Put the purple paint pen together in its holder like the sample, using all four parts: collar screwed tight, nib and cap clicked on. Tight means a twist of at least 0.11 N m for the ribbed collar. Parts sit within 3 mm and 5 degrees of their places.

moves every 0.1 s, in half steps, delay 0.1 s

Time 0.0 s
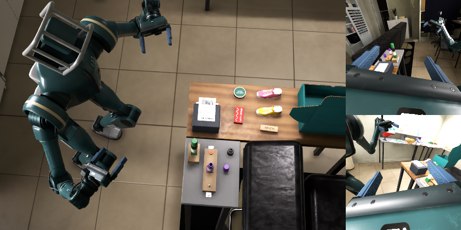C566 R433912394553507584578458454110e369966380 L473897505513507401407535491110e445963576

hold
R500496500 L500496500
R500486500e500486500 L500486500e500486500
R500470500e498470500 L500470500e498470498
R500458500e500458500 L500458500e500458500
R500450500e503454495 L500450500e507450505
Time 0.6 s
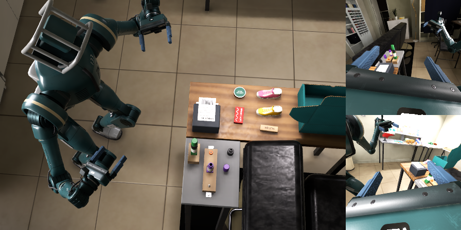C566 R433906395553507584578458454110e369960379 L473891505513507401407535491110e445957576

R500450500e503454495 L500450500e507450505
R500454500e502456498 L500454500e502456502
R500460500e500460502 L500460500e500460498
R500462500e498462502 L500462500e498462498
R500460500e500460500 L500458500e500460500
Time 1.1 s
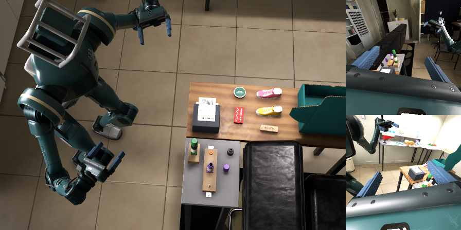C566 R433893394553507584578458454110e370948379 L473879505513508401407535491110e446945577

R500460500e500460500 L500460500e500460500
R500460500e500460500 L500460500e500460500
R500460500e500460500 L500460500e498460500
R500462500e498462502 L500462500e496462499
R500472500e495466507 L500474500e488472492
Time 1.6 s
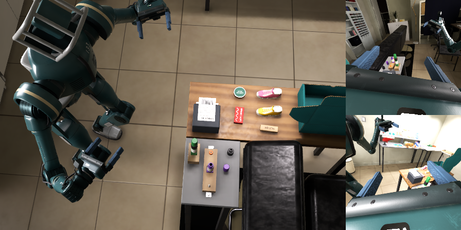C566 R433882395553507584578458454110e370937379 L473868505513507401407535491110e446934577

R500488500 L500488500e490488494
hold
hold
hold
hold
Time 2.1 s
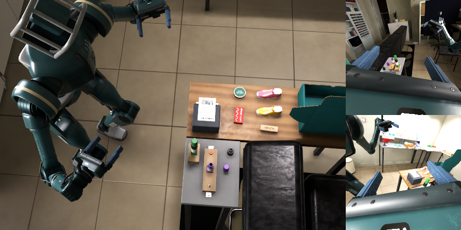C566 R433881395553507584578458454110e369935380 L473866505513507401407535491110e445932576

hold
B505500498
B517501495
B531502491
B544503487
B553503484
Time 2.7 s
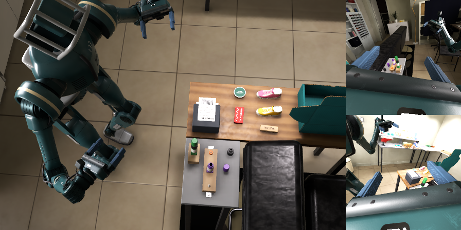C566 R439881390555507583577458452110e377935375 L481866499511507401407535492110e458932570

B559503482
B561503481
B560504481
B555503483
B548503485
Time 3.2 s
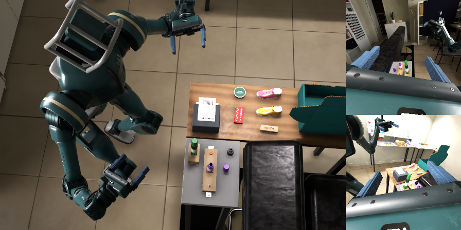C566 R462881373561507579574458447110e399935363 L511866479504507400406535499110e493932551

B537502489
B523502493
B510501497
hold
hold
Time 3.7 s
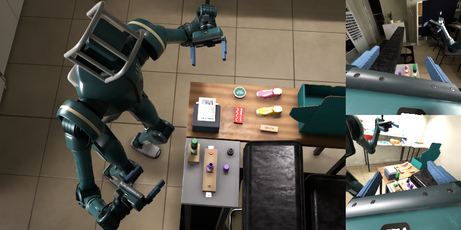C566 R472881365563507578573458445110e407935358 L525867469501507400406535502110e505932544

hold
hold
hold
hold
R504506501499504503460 L501514491504500501460
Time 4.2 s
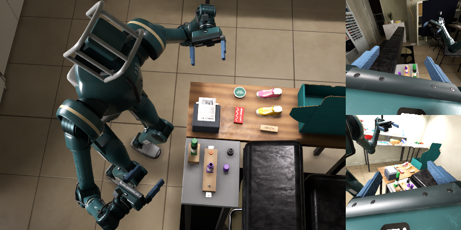C566 R472881365563507577572458445110e406935358 L524866470501507400406535502110e505932544

R510514499498508507460 L503530480508500504460
R516524498496512512460 L504548469513498506460
R521530499493516517460 L506562457519498506460
R525536499493522522460 L507578449524498506460
R527540497492524524460 L508588444526498508460
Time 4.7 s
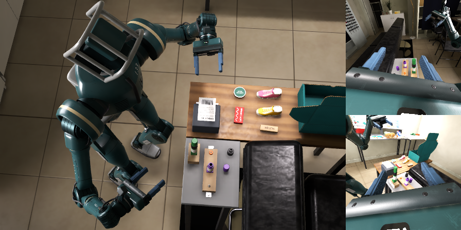C566 R477888365571519568570465438073e402935358 L526880460501521402405530505074e502933546

R527540497492524524460 L509592442527496510463
R528540496494524524462 L508592440527496510500
R531546497494524524500 L509592442527496510500
R533552499496526525500 L510592443526498508500e525496480
R533550497496526525500 L510590443526498508500e526502467
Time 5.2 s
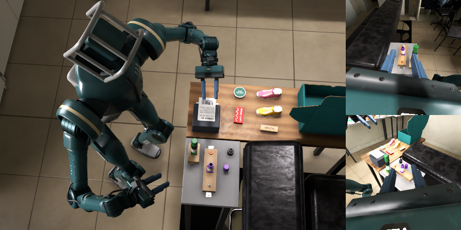C566 R485900364577540550561476424028e398934357 L528905444501544410402520509037e506931545

R531548497496524525500 L509590442526496508500e527506456
R531550497499524526500 L507590442528496507500e524510449
R532550499499524526500 L508588444526498508500e520514444
R527546499499524526500 L510590443526498508500e520514438
R523540498502524525500 L508590444528496507500e517514434
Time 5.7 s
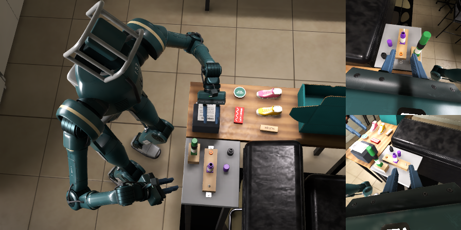C566 R493914364574560531547488413026e399932355 L530930429499565424401510511037e512934531

R521536499502526525500 L508588444528496507500e513512429
R521536499502524525500 L508584446526498508500e511510430
R522534501501520521500 L507578453524498506500
R517530500502518518500 L505566460521498505500
R511522500503514514500 L504546471514498503500
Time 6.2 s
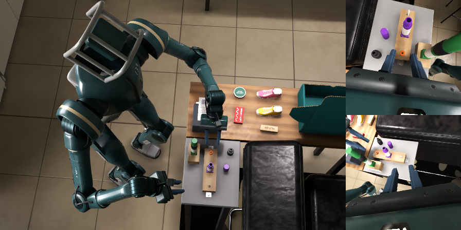C566 R498923364565574518529498404026e406930353 L532951415495581441401501510037e515936514

R508514499501508508500 L504528482509498501500
R504506501 L501514491
hold
R498500501500500500500
R500500500
hold
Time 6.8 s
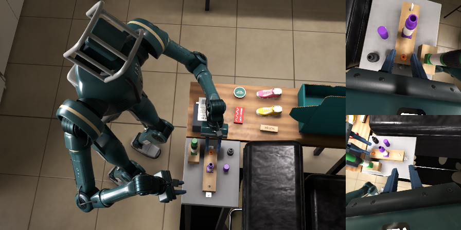C566 R499925364562576516525500403026e408930353 L532955412495583444400501509037e515936510

L497508497
L496518495
L494526494
L494528496
L497526497
L499520498
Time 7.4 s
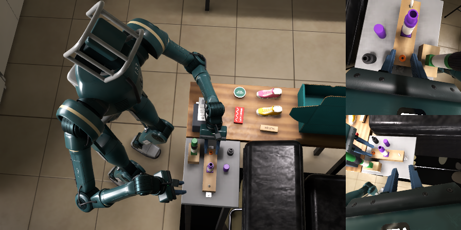C566 R500925364562576516526500403026e408930353 L531961411495583444400500509037e513938510

L500512500
hold
hold
L500500500501500502464
hold
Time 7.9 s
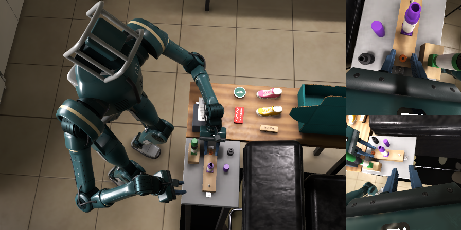C566 R500925364562576516526500403026e408930353 L531963411495583444400500509033e512938511

hold
hold
hold
hold
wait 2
L500484500
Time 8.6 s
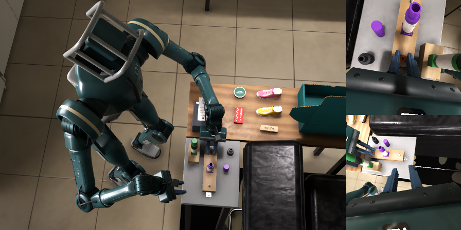C566 R500925364562576516526500403026e408930353 L531963411495583444400500509017e512938511

L500470500
L501460497
L501456491500504500500
L501448480500514500500e521482465
L503444467500524500500
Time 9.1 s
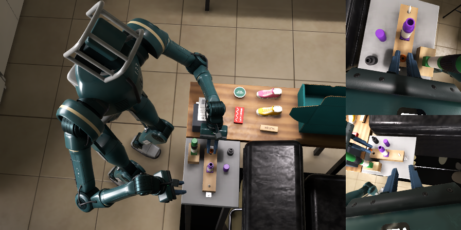C566 R500925364562576516526500403026e408930353 L531952409492583444401500514017e516935506

L503440461500528500500
L504444463500526500500
L504456471500520500500
L501472480500514500500
L501486491
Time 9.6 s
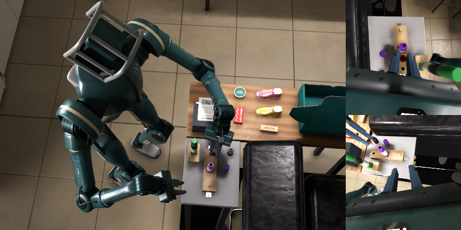C566 R500925364562576516525500403026e408930353 L532939401481583448406500534017e523927494

hold
hold
hold
L495504487
L491506474
L487508464
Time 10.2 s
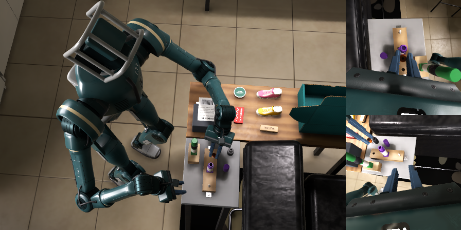C566 R500925364562576516526500403026e408930353 L531939398480583448406500535017e523926492

L486508467
L491510480
L497510491
L499514498
L500512500
